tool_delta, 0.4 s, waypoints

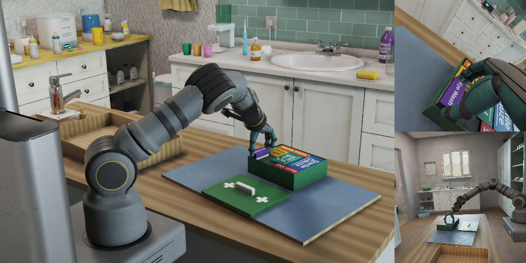R 170 578 1408, -9 99 11, 76 0 65, 52, tips 13 7 105, 18 72 105, 3 71 105. Base. Camera 657, -1 34 94, 100 3 0

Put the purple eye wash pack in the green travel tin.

R500501501500500500498
